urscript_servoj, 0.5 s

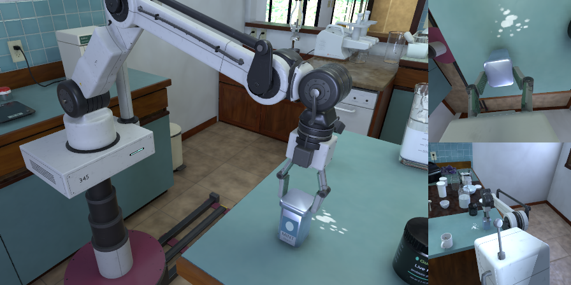R joints 0 46 105 -2 92 -90, 838 -11 1089, -4 -4 -100, 100 0 -4, 61. Torso joints 361. Camera 1018 -539 1516, -54 69 -48, 79 61 0
servoj([0.0016, 0.7984, 1.8410, -0.0384, 1.6118, -1.5721])
rq_move(132)
set_torso([0.361])

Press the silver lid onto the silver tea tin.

servoj([0.0143, 0.7776, 1.8715, 0.0040, 1.5679, -1.5843])
rq_move(150)
